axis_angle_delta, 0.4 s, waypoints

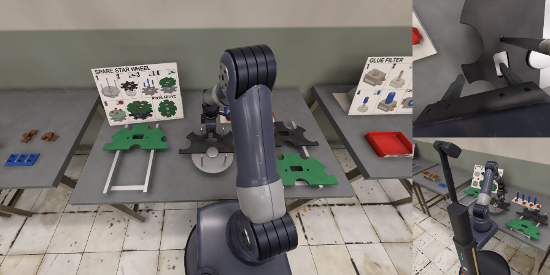R 530 103 64, 0 0 -100, -100 3 0, 83. Base. Head -3 54. Camera 14 150 734, 58 -3 -81, -5 -100 0

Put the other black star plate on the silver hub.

position: 0.0 0.0 2.2
base: 0.0 0.0 0.0
